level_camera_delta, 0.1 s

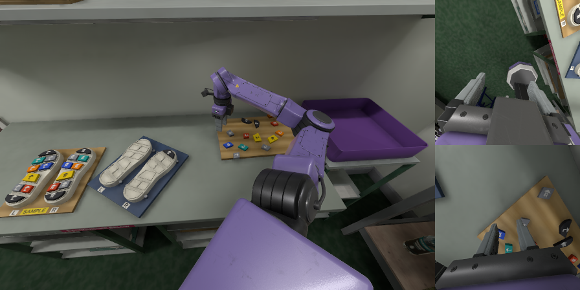R 18 483 551, 0 100 0, 43 0 90, 39. L -546 286 -93, 0 100 0, 59 0 81, 94. Base. Head -54 48. Camera 1416, 0 75 67, 100 0 0

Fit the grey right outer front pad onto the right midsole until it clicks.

R527502514500540499500 L500500500 B500500500
